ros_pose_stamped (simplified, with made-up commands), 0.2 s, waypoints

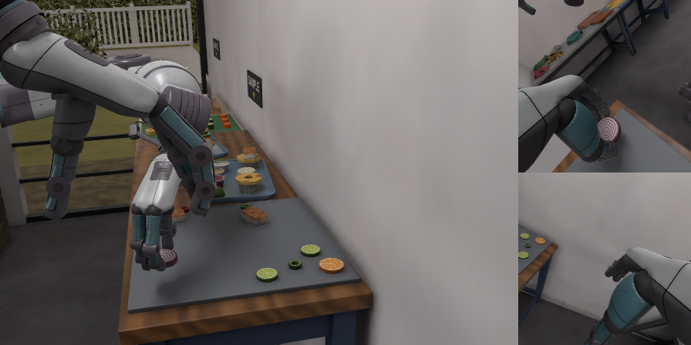R 582 -329 312, 1 0 -100, 100 0 1, 119, tips 21 -14 152, 30 130 154, 6 130 155. L 562 -14 86, -1 0 -100, 26 97 0, 50, tips 22 -21 154, 33 -91 155, 9 -92 154. Camera 679 -805 496, 7 94 -33, 100 -9 -3
right_pose: {position: {x: 0.5822, y: -0.3290, z: 0.3120}, orientation: {x: 0.706, y: 0.708, z: 0.005, w: 0.004}}
right_gripper: {position: 0.1190}
right_thumb: {thumb_x: 0.0213, thumb_y: -0.0136, thumb_z: 0.1519}
right_index: {index_x: 0.0299, index_y: 0.1296, index_z: 0.1536}
right_middle: {middle_x: 0.0058, middle_y: 0.1303, middle_z: 0.1545}
left_pose: {position: {x: 0.5618, y: -0.0142, z: 0.0864}, orientation: {x: -0.131, y: -0.991, z: -0.001, w: 0.005}}
left_gripper: {position: 0.0500}
left_thumb: {thumb_x: 0.0216, thumb_y: -0.0209, thumb_z: 0.1538}
left_index: {index_x: 0.0333, index_y: -0.0909, index_z: 0.1549}
left_middle: {middle_x: 0.0090, middle_y: -0.0917, middle_z: 0.1544}

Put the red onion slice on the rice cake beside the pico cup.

right_pose: {position: {x: 0.5821, y: -0.3290, z: 0.3123}, orientation: {x: 0.706, y: 0.708, z: 0.005, w: 0.004}}
right_thumb: {thumb_x: 0.0212, thumb_y: -0.0135, thumb_z: 0.1519}
right_index: {index_x: 0.0300, index_y: 0.1295, index_z: 0.1536}
left_pose: {position: {x: 0.5672, y: 0.0017, z: 0.1177}, orientation: {x: -0.102, y: -0.995, z: -0.001, w: 0.005}}
left_gripper: {position: 0.0462}
left_thumb: {thumb_x: 0.0216, thumb_y: -0.0230, thumb_z: 0.1536}
left_index: {index_x: 0.0331, index_y: -0.0896, index_z: 0.1547}
left_middle: {middle_x: 0.0090, middle_y: -0.0912, middle_z: 0.1542}
